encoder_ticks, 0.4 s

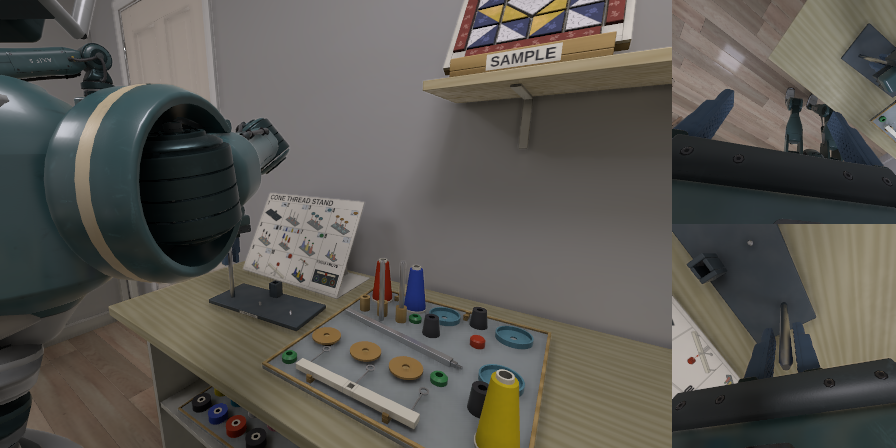R joints 100 -8 -126 49 -56 70 170, 559 30 928, 0 1 -100, -84 54 1, 22. L joints 136 41 -118 72 -60 104 -154, 494 308 1231, 0 0 -100, 0 -100 0, 110. Torso joints 410. Base. Camera -224 -430 1217, 96 20 -22, 20 -98 -1
3184,1960,616,2601,1413,2844,3981,22,3594,2515,701,2866,1369,3235,298,110,410,0,0,2048

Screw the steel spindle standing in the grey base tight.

3159,1980,680,2604,1342,2867,3421,22,3594,2515,701,2866,1369,3235,298,110,410,0,0,2048
